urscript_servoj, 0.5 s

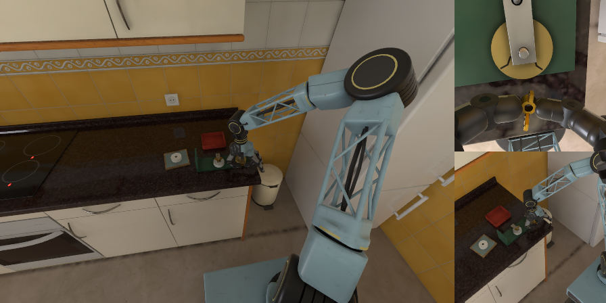R joints 41 46 59 115 123 -57 -30, 643 0 34, -2 -11 -99, -17 -98 12, 10, tips 0 -20 157, 30 95 176, 0 14 159, -30 95 176. Torso joints 508. Camera 21 190 763, 71 -12 -69, -17 -99 0
servoj([0.7180, 0.8050, 1.0263, 2.0025, 2.1455, -0.9867, -0.5288])
rq_move(238)
set_thumb([0.000, -0.020, 0.157])
set_index([0.030, 0.095, 0.176])
set_middle([0.000, 0.014, 0.159])
set_ring([-0.030, 0.095, 0.176])
set_torso([0.508])

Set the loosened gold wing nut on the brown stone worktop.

servoj([0.7006, 0.8309, 1.0002, 2.0526, 2.0494, -0.9541, -0.5897])
rq_move(255)
set_thumb([0.000, -0.015, 0.155])
set_middle([0.000, 0.006, 0.155])
set_ring([-0.030, 0.095, 0.177])
